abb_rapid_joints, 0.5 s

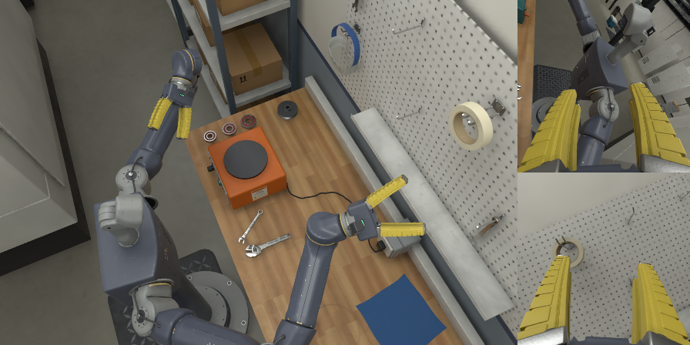R joints 122 39 -95 93 26 -72 -40, 775 -265 775, 90 -13 41, 10 -86 -50, 99. L joints 80 57 -16 118 -44 106 -4, 222 263 595, -51 -77 -38, -69 10 72, 83. Camera 365 -589 1739, 7 48 -88, 96 -28 -7
T_ROB_R: MoveAbsJ [121.8,38.9,-94.8,92.8,25.7,-72.1,-39.8], vmax, fine, tool0;
T_ROB_R: g_MoveTo 99.1;
T_ROB_L: MoveAbsJ [80.3,56.7,-15.6,118.0,-44.1,106.4,-3.7], vmax, fine, tool0;
T_ROB_L: g_MoveTo 82.9;

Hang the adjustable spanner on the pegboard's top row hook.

T_ROB_R: MoveAbsJ [121.8,38.9,-94.8,92.7,25.6,-72.0,-39.8], vmax, fine, tool0;
T_ROB_R: g_MoveTo 98.8;
T_ROB_L: MoveAbsJ [73.9,48.2,-21.2,128.4,-34.3,68.2,10.5], vmax, fine, tool0;
T_ROB_L: g_MoveTo 70.1;
